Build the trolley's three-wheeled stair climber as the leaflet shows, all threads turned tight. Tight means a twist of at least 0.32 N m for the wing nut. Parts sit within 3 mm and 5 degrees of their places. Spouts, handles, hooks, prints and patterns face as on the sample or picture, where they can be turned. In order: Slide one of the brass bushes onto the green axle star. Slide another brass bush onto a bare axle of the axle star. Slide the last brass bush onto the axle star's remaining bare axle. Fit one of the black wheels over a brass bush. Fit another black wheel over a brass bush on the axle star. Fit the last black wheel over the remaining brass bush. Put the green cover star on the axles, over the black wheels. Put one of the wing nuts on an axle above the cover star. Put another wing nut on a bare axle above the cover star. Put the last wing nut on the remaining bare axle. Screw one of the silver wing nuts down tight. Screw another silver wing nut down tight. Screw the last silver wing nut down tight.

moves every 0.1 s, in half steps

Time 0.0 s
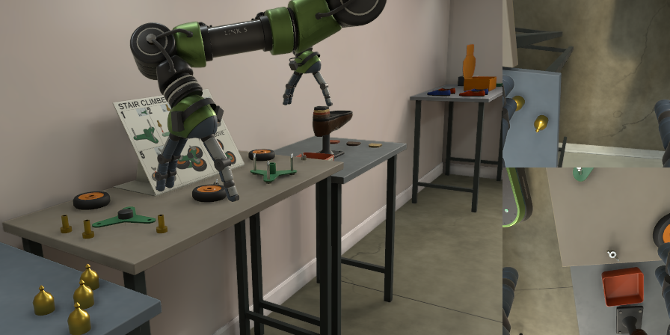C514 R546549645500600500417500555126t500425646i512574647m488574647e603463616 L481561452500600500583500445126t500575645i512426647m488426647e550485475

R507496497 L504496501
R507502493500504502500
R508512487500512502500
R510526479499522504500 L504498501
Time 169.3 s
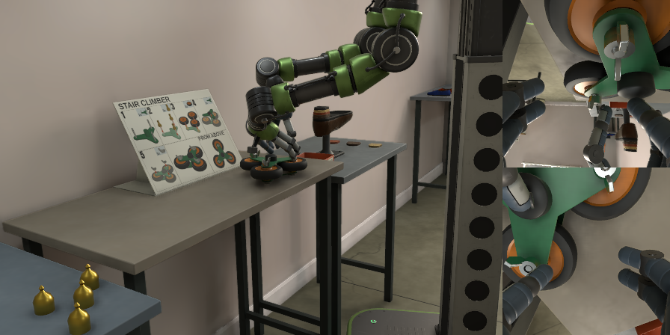C514 R525583634500600500448500585059t500461645i512538646m488538646e598508658 L523582607548571552427499568077t500548645i512453647m488454647e588511554

R554504482
R540504459 Lt500498502
R514504446t500498501
R490504445t500496501
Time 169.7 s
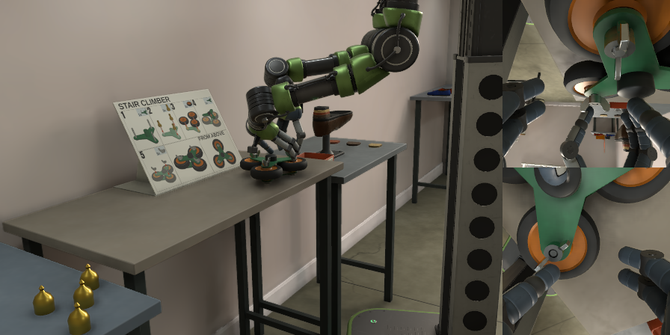C514 R530583629500600500448500585055t500466645i512538646m488538646e604510658 L523581607547571551427499568077t500548646i512453647m488454647e588511554

R463502459t500494501
R445502478t500494501
R440500505
R448502529t500498500
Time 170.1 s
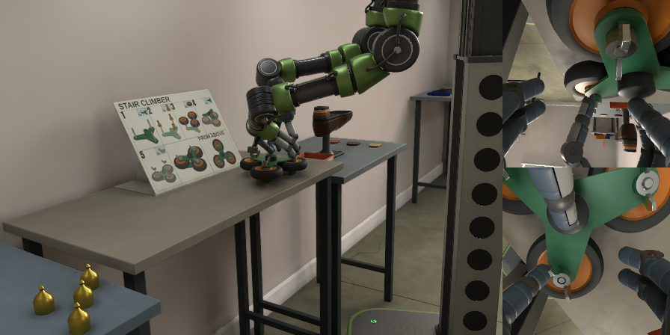C514 R523583626500600500447500585063t500458646i512538646m488538646e597508656 L523581607547571552427499568078t500548646i512453647m488454647e588511554

R470502549
R495502558t500503500
R523502551t500505500
R544502537t500506499 Lt500498501
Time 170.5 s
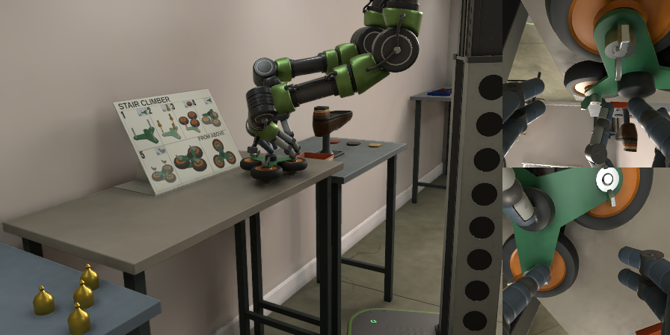C514 R522583633500600500448500585063t500458646i512538646m488538646e596508657 L523581607548571552427499568078t500548646i512453647m488454647e588511554

R557504513t500506499
R557504488 Lt500498501
R541504463t500501500
R522504447
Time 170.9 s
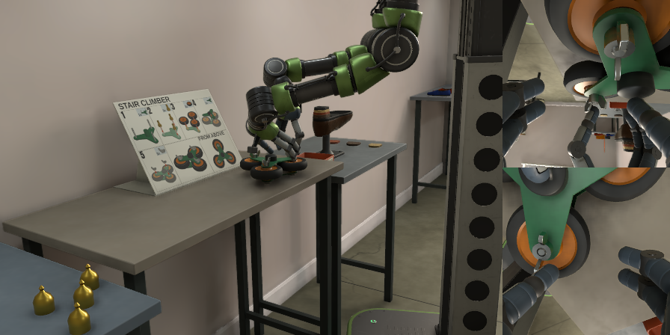C514 R530583632500600500448500585055t500465645i512538646m488538646e604510658 L523582607547571551427499568077t500548646i512453647m488454647e588511554

R492504444t500496501
R468502451
R448502474t500494501
R439500499t500495500
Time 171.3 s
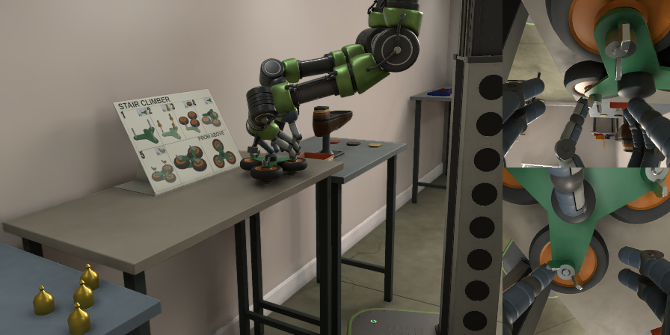C514 R526583625500600500447500585060t500460646i512538646m488538646e600509656 L523582607547571551427499568078t500548645i512453647m488454647e588511554

R449500525t500497500
R463502546
R492502555t500502500
R516502556t500504500
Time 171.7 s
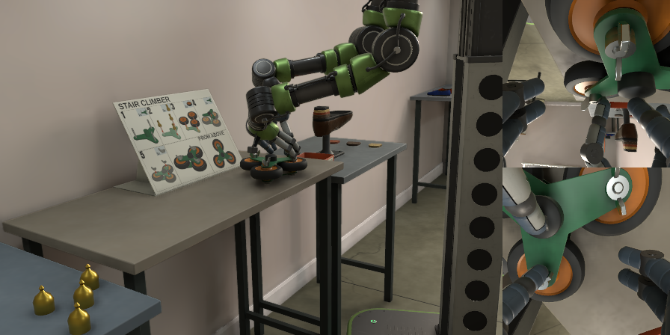C514 R521583631500600499447500585065t500455646i512538646m488538646e594507657 L523582607548571552427499568078t500548645i512453647m488454647e588511554

R539502540t500506500
R557504521t500506500
R557504490t500505500
R547504466t500502500
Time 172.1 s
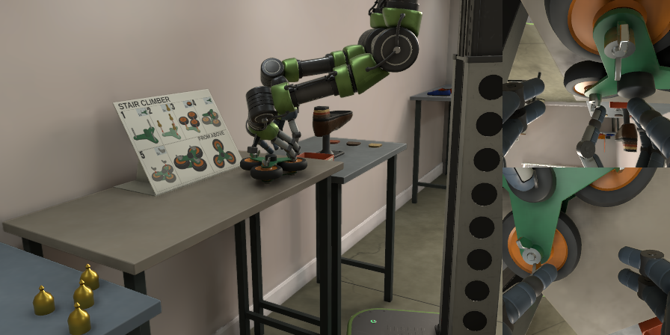C514 R528583634500600500448500585056t500464645i512538646m488538646e602509658 L523582607548571551427499568078t500548645i512453647m488454647e588511554

R527504454
R506504454t500497500
R493504462t500495500
R485502473t500494500
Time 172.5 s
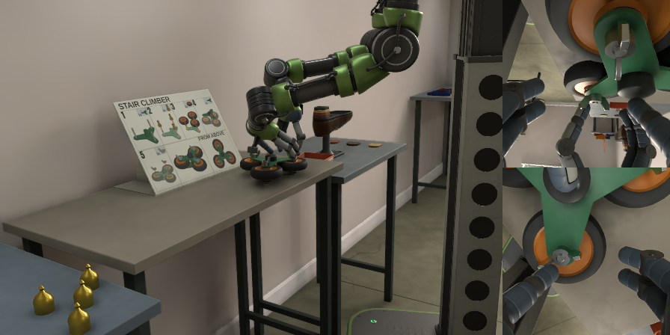C514 R530584627500600500447500585056t500465645i512538646m488538646e603509657 L523582607547571551427499568078t500548645i512453647m488454647e588511554

R487498483t500494500
R489492492
R493482495t500495500
R493472495
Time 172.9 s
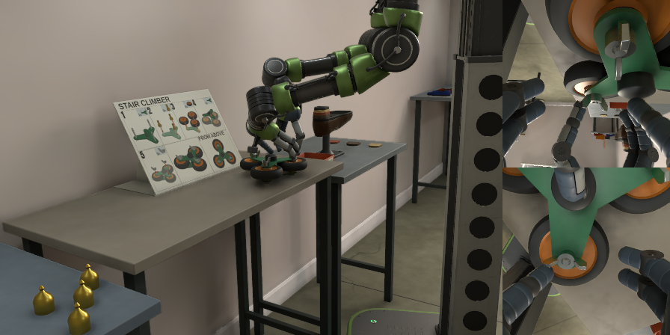C514 R529582626500600500447500585061t500460645i512538646m488538646e602509657 L523582607547571551427499568078t500548645i512453647m488454647e588511554

R494474497
hold
Rt500501500
Rt500502500
hold
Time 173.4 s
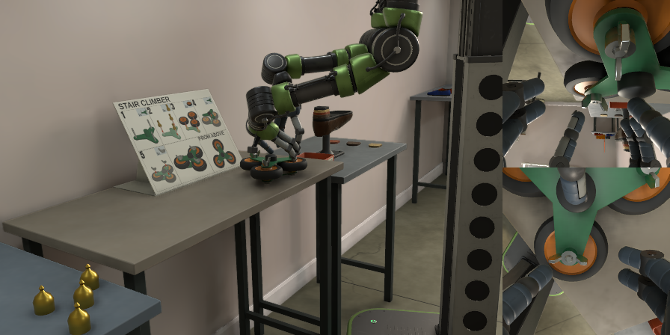C514 R529579626500600500447500585061t500460645i512538646m488538646e603509657 L523582607548571551427499568078t500548645i512453647m488454647e588511554

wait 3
R496502499
hold
hold
R498502500
hold
hold
R503502494500494500500t500508500i500492500m500492500
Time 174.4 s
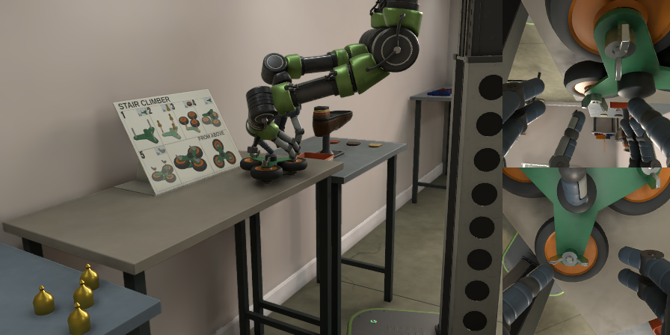C514 R529580625500600500447500585060t500460645i512538646m488538646e603509657 L523582607548571551427499568078t500548645i512453647m488454647e588511554

R508502489500488500500t500512500i500488500m500488500
R511502486500484500500t500512500i500488500m500488500
R510502488500482500500t500512500i500488500m500488500
R510502490500482500500t500511500i500489500m500489500
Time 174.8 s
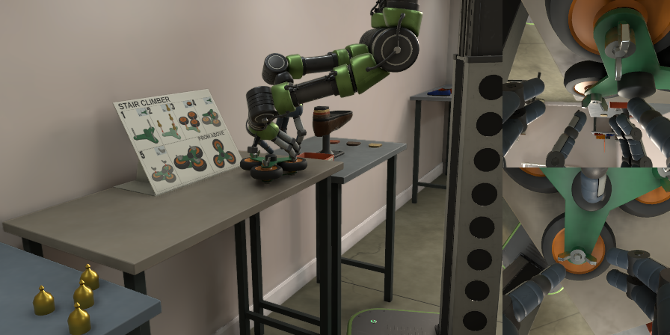C514 R531580623500600500441500581034t500474645i512525646m488525647e603509656 L523582607548571551427499568078t500548645i512453647m488454647e588511554

R509504494500482500500t500507498i500494498m500494498
R507514495t500502500i500498500m500497500
R502526498t500505499i500496499m500496499
R500532500t500515495i500488497m500488497
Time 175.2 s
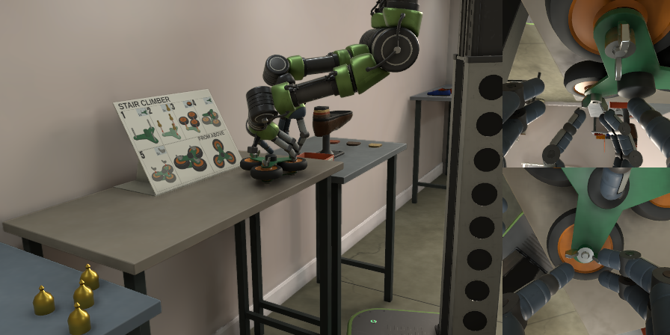C514 R532581622500600500435500576020t500481645i512519646m488518646e603509656 L523582607548571551427499568078t500548645i512453647m488454647e588511554

R498530502t500501500i500499500m500499500 Lt500498502
R498522500500514500500t500508497i500493498m500492498
R498514500500528500500t500493503i500505502m500505502
R500506500500538500500t500493504i500505503
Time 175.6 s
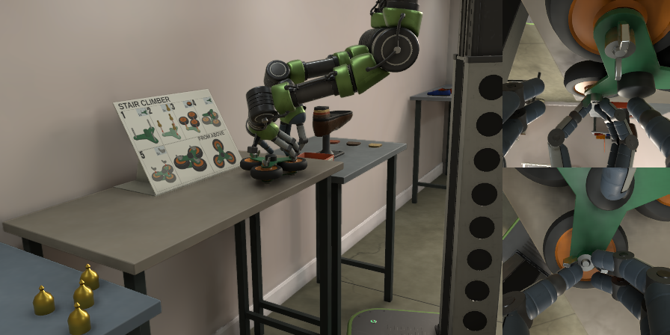C514 R532585622499600500440500580007t500488643i512513645m488511645e603509656 L523581607547571552427499568078t500548646i512453647m488454647e588511554

R500504500500544500500t500491504i500506503
R498504500500546500500
R500504500498546498500t500496501i500504501 Lt500498501
R500504500498546500500
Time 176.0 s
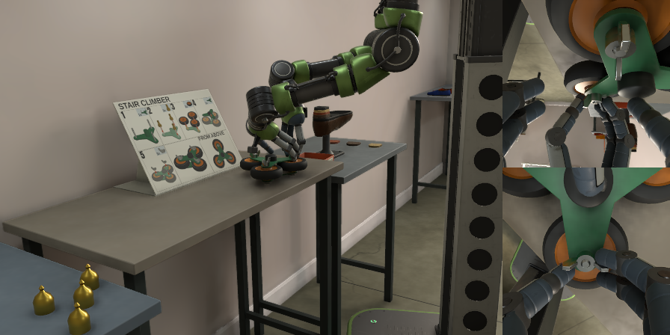C514 R532585622500600500460500592019t500480646i512517647m488516646e607510657 L523581607547571552427499568078t500548646i512453647m488454647e588511554

R500502500498544500500
R500502498500544500500t500499500
R500502498500544500500
R498502498500544500500
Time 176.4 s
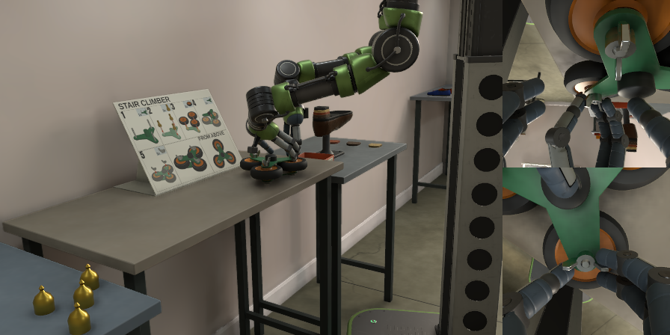C514 R532585622500600500483500599020t500480646i512518647m488517646e611511658 L523582607547571552427499568078t500548646i512453647m488454647e588511554

R498502498500544500500t500500501 Lt500498501
R498502500500544500500t500501500i500502501
R498502500500542500500
R498502500498542500500
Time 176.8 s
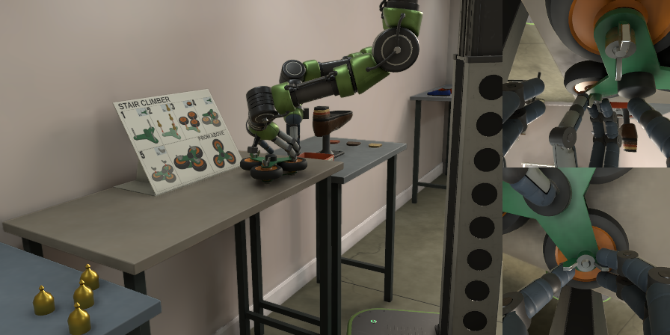C514 R532585621500600500507500600019t500481646i512518647m488517646e615511659 L523582607548571551427499568078t500548645i512453647m488454647e588511554

R498502500498542500500
R498502500500540500500t500501499
R498502500500540500500i500501500
R498502500500538500500
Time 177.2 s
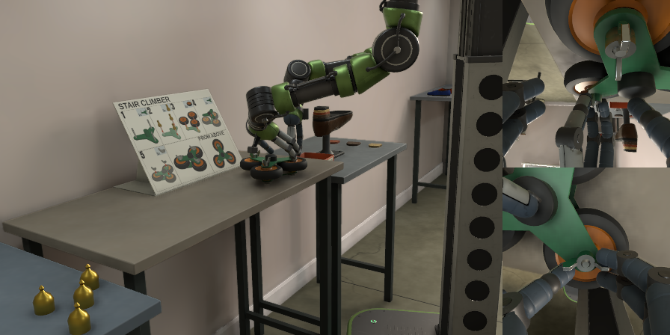C514 R532585621500600500528500596019t500481646i512518647m488517646e618511659 L523582607548571551427499568078t500548645i512453647m488454647e588511554

R498502500500538500500t500502499
R498502500500536500500 Lt500497501
R498502500500532500500
R498502500498524500500i500501500
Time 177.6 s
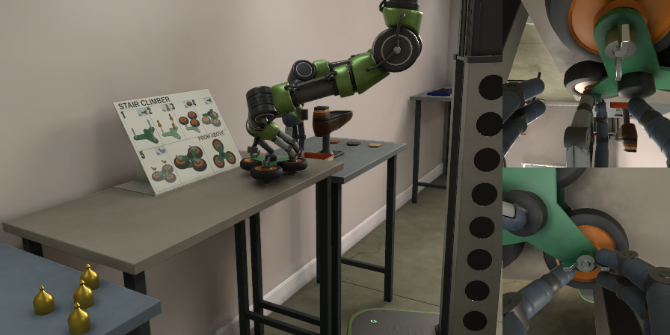C514 R532585621500600500545500589019t500481646i512518647m488517646e621511660 L523582607548571551427499568078t500548645i512453647m488454647e588511554

Rt500503499
hold
hold
Lt500498502
hold
